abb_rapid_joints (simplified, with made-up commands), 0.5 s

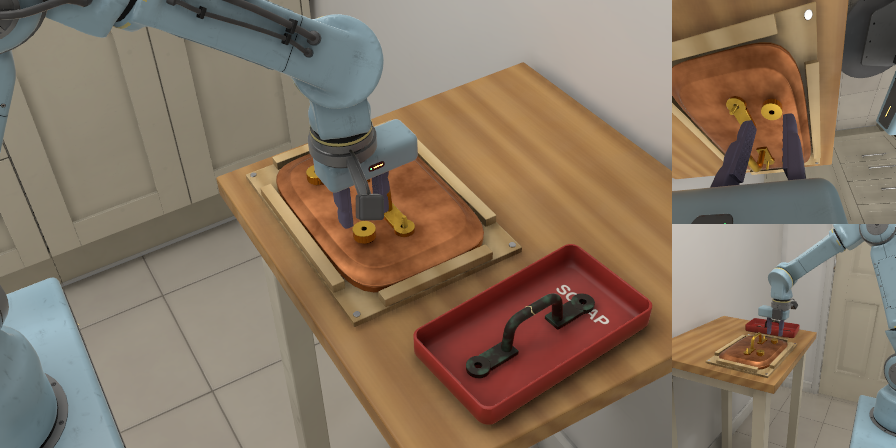R joints 31 20 25 111 -27 60 -108, 493 -83 72, 1 0 -100, -100 -2 -1, 33. Torso joints 373. Camera 198 -744 709, 29 69 -67, 89 -45 -8
MoveAbsJ [30.9,19.8,25.1,110.6,-26.6,60.3,-107.7], v10, fine, tool0;
g_MoveTo 32.6;
Set_torso [373.1];

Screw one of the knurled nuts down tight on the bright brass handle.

MoveAbsJ [29.9,22.2,24.3,112.7,-26.7,55.0,-104.5], v60, fine, tool0;
